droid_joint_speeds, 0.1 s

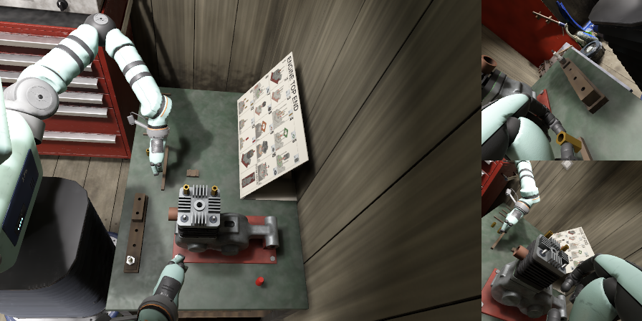R joints 70 80 -28 112 138 -79 5, 475 -184 1082, 7 20 -98, 36 91 21, 14, tips 14 20 91, 14 58 92, 6 36 62. L joints 56 87 -56 129 120 -50 -26, 386 196 853, 1 -5 -100, -12 99 -5, 3, tips 15 -26 90, 15 -48 92, 6 -37 54. Torso joints 179. Base. Camera 512 -331 1797, 12 51 -85, 99 -2 13

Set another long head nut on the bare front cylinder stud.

[0.00, 0.00, 0.00, 0.00, 0.00, 0.00, 0.00, 0.83, 0.000, 0.000, 0.000, 0.000, 0.000, 0.000, 0.000, 0.000, 0.000, 0.69, 0.04, 0.09, 0.26, -0.30, -0.20, 1.56, 1.00, 0.000, 0.000, 0.000, 0.000, 0.000, 0.000, 0.000, 0.000, 0.000, 0.000, 0.000, 0.000, 0.00]
